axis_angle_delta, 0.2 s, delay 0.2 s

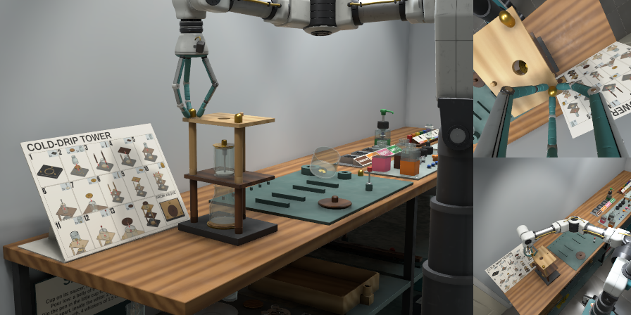R 660 58 314, 0 0 -100, 96 26 0, 22, tips 0 -16 199, 15 9 199, -16 9 199. Base. Camera -185 1524 518, 43 -88 -19, -90 -44 0

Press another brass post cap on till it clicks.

position: 0.0 -0.1 2.1; gripper: 2.4; thumb: 0.0 -0.2 0.0; index: 0.1 0.1 0.0; middle: 0.0 0.0 0.0
base: 0.0 0.0 0.0
